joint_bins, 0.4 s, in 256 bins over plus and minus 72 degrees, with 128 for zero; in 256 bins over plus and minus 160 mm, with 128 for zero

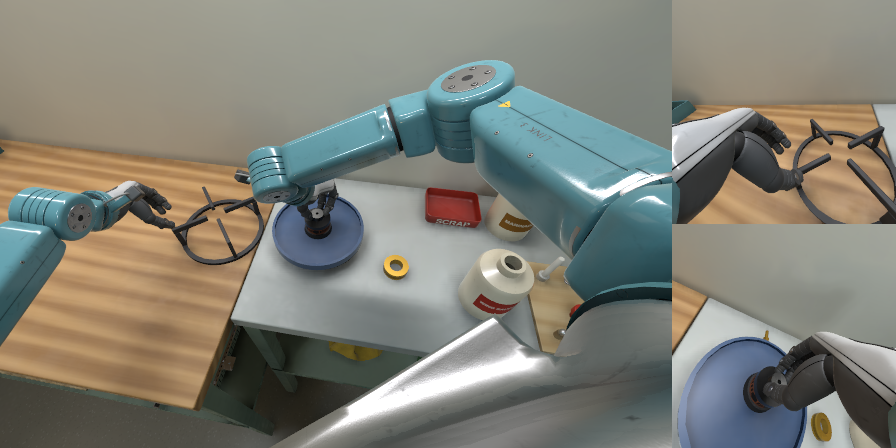R joints 83 23 -108 87 55 -95 138, 505 -200 95, 0 0 -100, 40 -92 0, 16, tips 24 31 123, 23 64 125, 5 61 123. L joints 55 19 -53 67 42 -50 48, 634 87 113, 2 -42 -91, -100 -4 0, 37, tips 15 -21 124, 21 -72 125, 4 -73 125. Torso joints 397. Base. Head -28 52. Camera 106 -35 607, 54 -29 -79, -47 -88 0

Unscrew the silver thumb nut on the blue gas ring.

136 145 115 152 105 161 91 6 126 128 129 128 128 128 128 128 128 128 128 128 128 128 128 128 96 128 128 128 128 128 128 128 128 128 128 128 128 128 128 128
